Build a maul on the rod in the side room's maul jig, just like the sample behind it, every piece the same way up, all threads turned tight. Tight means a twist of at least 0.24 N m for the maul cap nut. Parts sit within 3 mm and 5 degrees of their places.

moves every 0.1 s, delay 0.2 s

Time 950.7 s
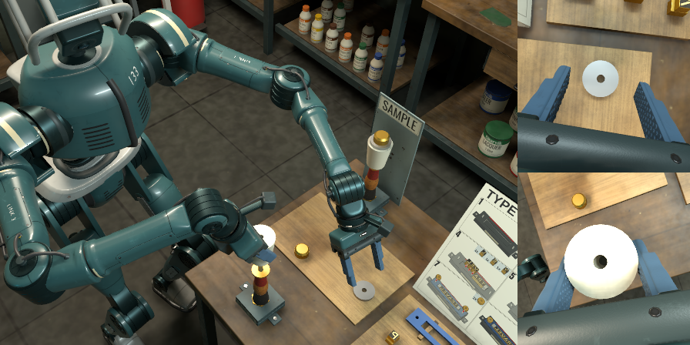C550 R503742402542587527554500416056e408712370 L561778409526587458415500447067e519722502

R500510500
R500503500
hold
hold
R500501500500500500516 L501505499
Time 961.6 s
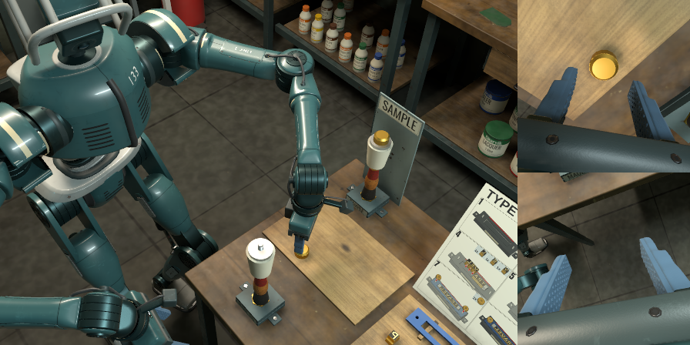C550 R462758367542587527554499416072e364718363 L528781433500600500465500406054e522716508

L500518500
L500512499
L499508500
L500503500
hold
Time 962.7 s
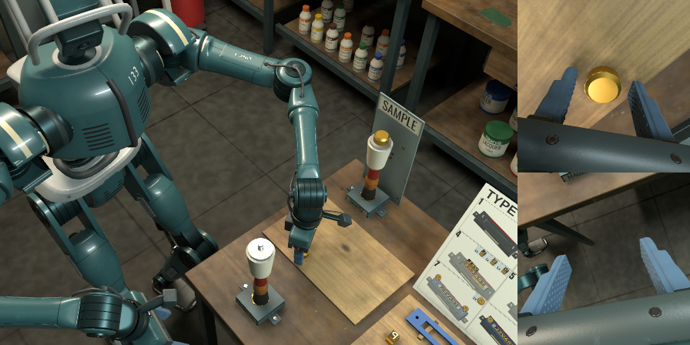C550 R462758367542587527554499416072e364718363 L528791433500600500465500406047e521720507

L500500500500500500465
hold
L500497500
L500492500500499500500
L499480498500496500500
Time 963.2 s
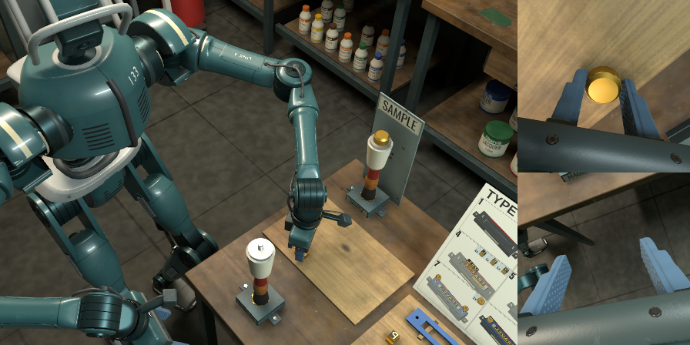C550 R462758367542587527554499416072e364718363 L528791433500600500465500406035e521720507

L497467496500492500500
L494455493500486500500
L492448490500480500500
L489444486500476501500
L487444483501474501500e493469483
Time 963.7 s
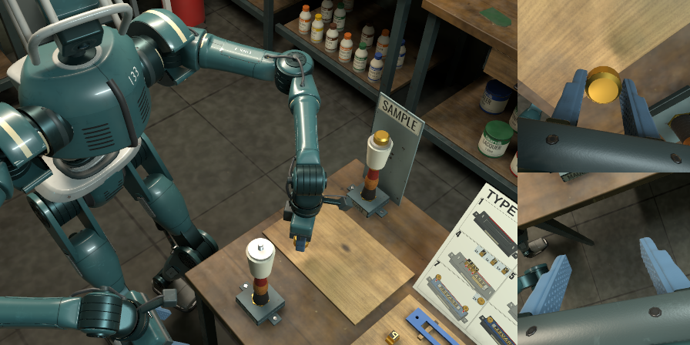C550 R462758367542587527554499416072e365718363 L526772430501600500486500401035e521712506

Re500496500 L485445481501473500500e490469478
L484446478501473500500
L482450475500473500500
L479453472500473500500
L475459467500473500500
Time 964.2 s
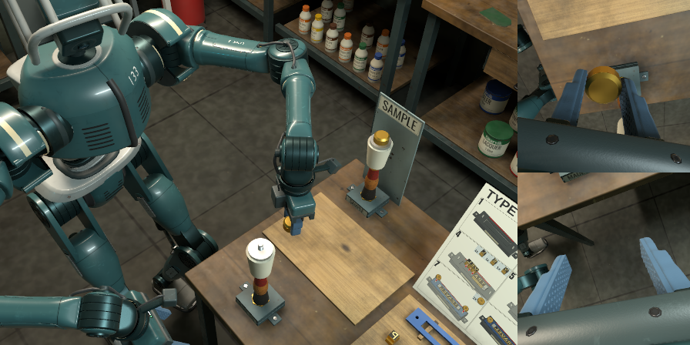C550 R462758367542587527554499416072e364717363 L517742419500600500536500407035e515696494

L471469462500473500500
L471482462500474500500
L474495466500478500500
L480503473500483500500
L488505484500490499500
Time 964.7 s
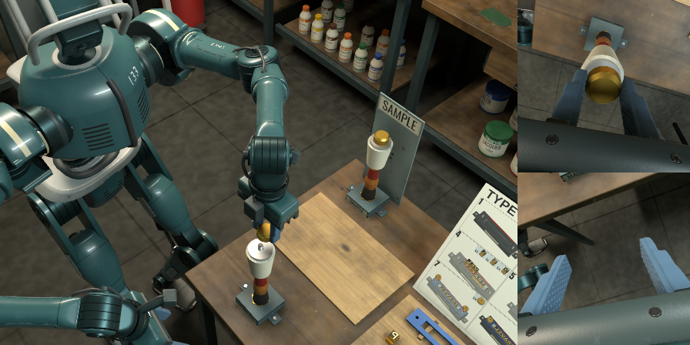C550 R462758367542587527554499416072e364717363 L502729400499600500575501434035e498689474

L495504493499495500500
L499502498
L500500500500500500500
hold
hold
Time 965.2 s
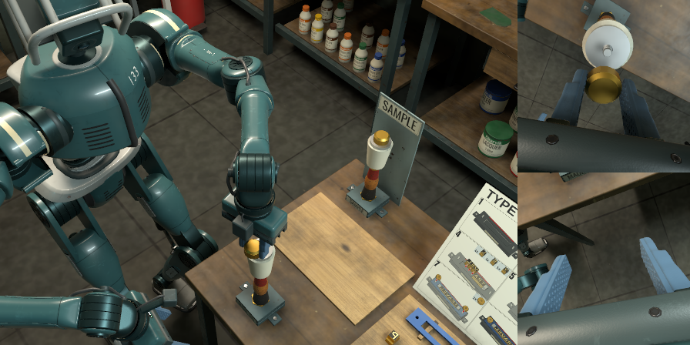C550 R462758367542587527554499416072e364717363 L499730395500600500582500442035e494690470

L503500505
L506501509
L508502513499500500500
L508504513
L505506509
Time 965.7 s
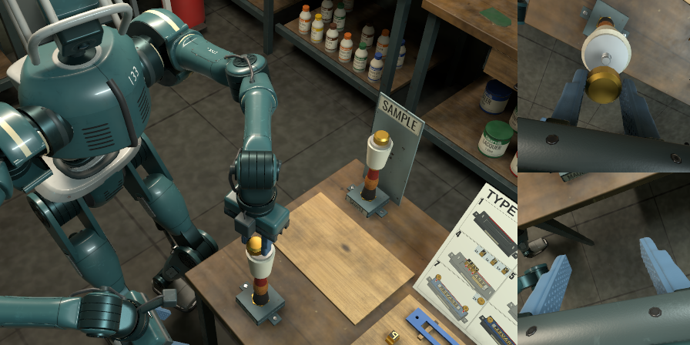C550 R462758367542587527554499416072e364717363 L501731399500600499582499442035e498690473

L502507504
L500507501
L500507500
L500505500
L500503500
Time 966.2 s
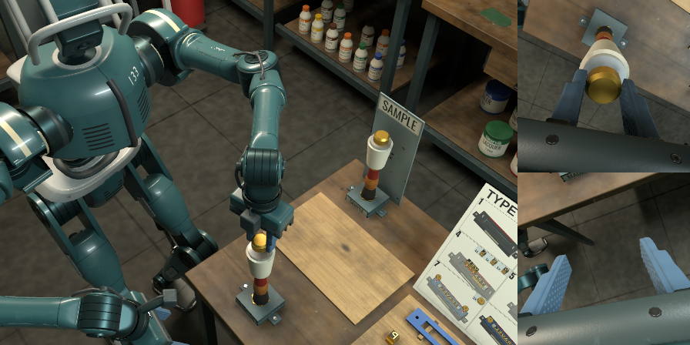C550 R462758367542587527554499416072e364717363 L503735401500600499582499442035e502691476

hold
hold
L500502500500523500500
L500502500499546500500
L500502500499556500500
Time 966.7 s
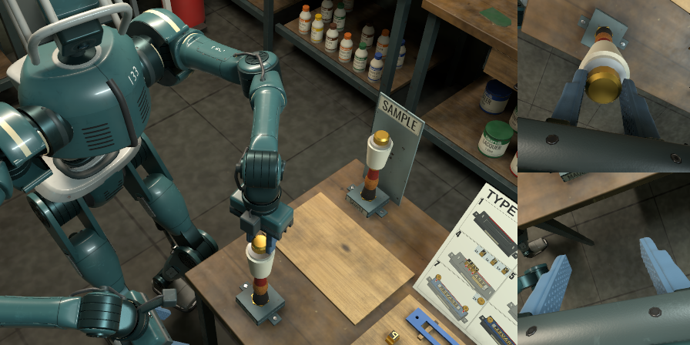C550 R462758367542587527554499416072e364717363 L503735401500600499573499432035e502692476

L500502500499557500500
L500502499499556499500
L500502499499556499500
L500502499499556499500
L500502500499557499500
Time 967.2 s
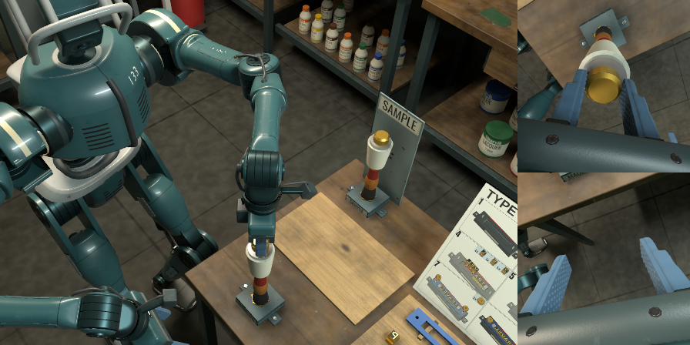C550 R462758367542587527554499416072e364717363 L503735401500600499479499402035e502693476

L500502500499556500500
L500502500499556500500
L500502499499557499500
L500502499499557499500
L500502500499556500500
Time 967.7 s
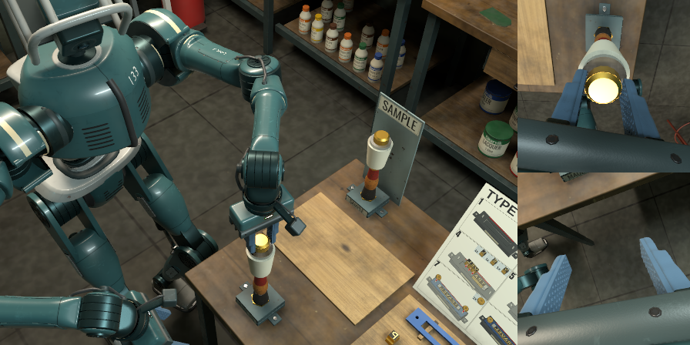C550 R462758367542587527554499416072e364717363 L503735401500600499405500470035e502694476

L500501500499556500500
L500501500499556500500
L500501500499556499500
L500501500499556499500
L501501500499556499500
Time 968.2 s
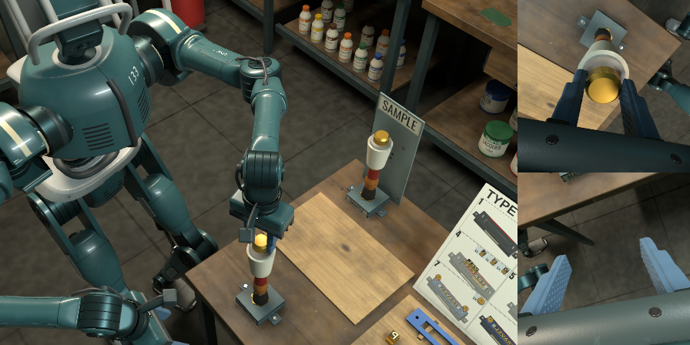C550 R462758367542587527554499416072e364717363 L502735401500600499426500568035e503695476

L501501499499555499500
L501501499499555499500
L501501499499556499500
L501501499499556499500
L500501499498555500500
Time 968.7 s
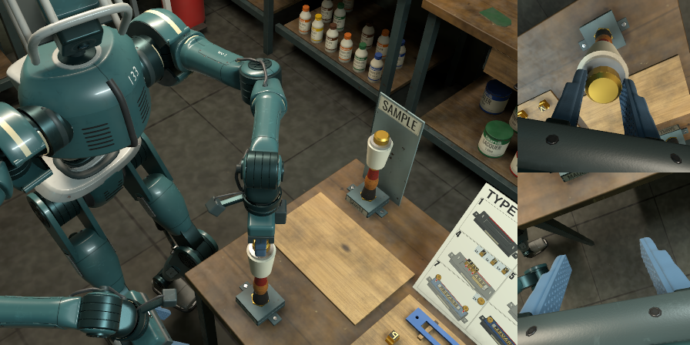C550 R462758367542587527554499416072e364717363 L502735401500600500522500598035e502695475

L500501500498556500500
L500501499499556500500
L500501499499548500500
L500501499499508500500
L500502500500464500511
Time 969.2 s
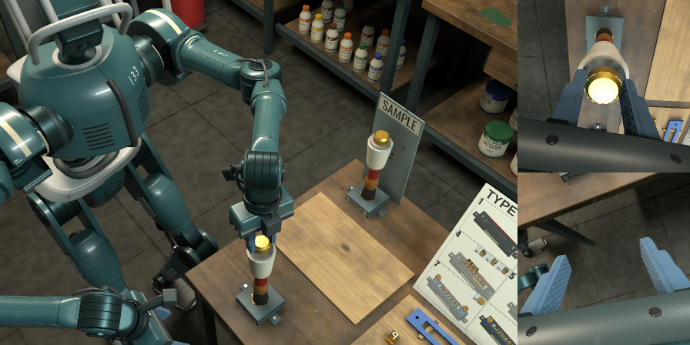C550 R462758367542587527554499416072e364717363 L503736401500600500594500534035e502696475

L500502500500444501500
L500501500500440501500
L501500500500440501500
L500499500501441501500
L500500500501440501500
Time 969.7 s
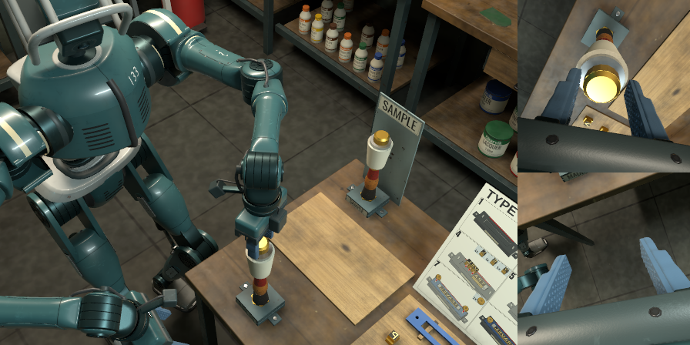C550 R462758367542587527554499416072e364717363 L503736401500600499531501595046e503696476

L500500500500441501500
L500500500500440501500
L500499500501441501500
L500500500501441501500
L500500500501440500500
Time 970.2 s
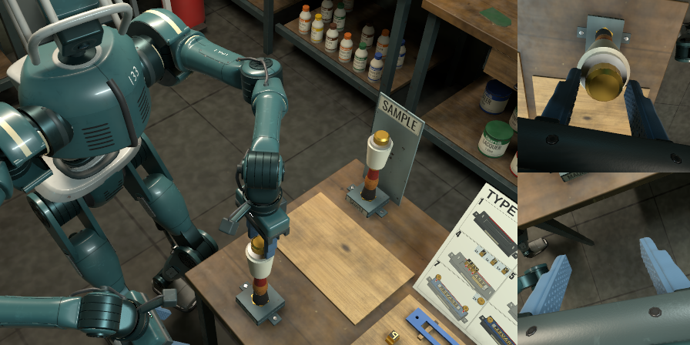C550 R462758367542587527554499416072e364717363 L503736401500600499428500569046e503695476

L500500500501441500500
L500500500500441501500
L500500500500441501500
L500500500501441501500
L499500500501441501500
